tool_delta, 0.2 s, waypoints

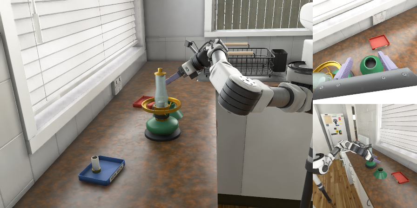R 53 340 1176, -73 57 38, 47 0 88, 76. Base. Camera 513, -1 36 93, 100 4 0

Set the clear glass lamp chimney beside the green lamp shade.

R513475454507500495500 B500500500
